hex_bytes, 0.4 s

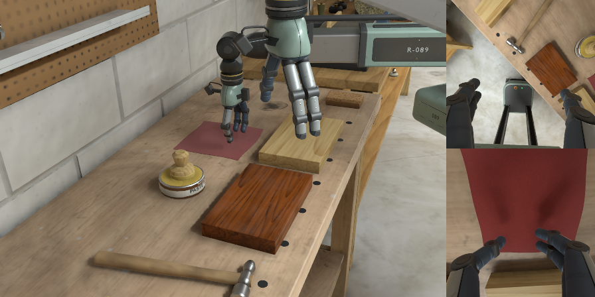R 3 576 1176, 1 100 2, 43 -2 91, 48, tips 0 -33 146, 12 32 146, -12 33 147. L 83 301 687, 0 100 0, -34 0 94, 126, tips 0 75 145, 12 -74 147, -12 -74 147. Camera 615, -2 47 88, 100 5 0

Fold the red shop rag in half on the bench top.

A2D5BD80A8008008009FD8008008008008008008007EE7FF804803802800800800000800800800800800800800800800
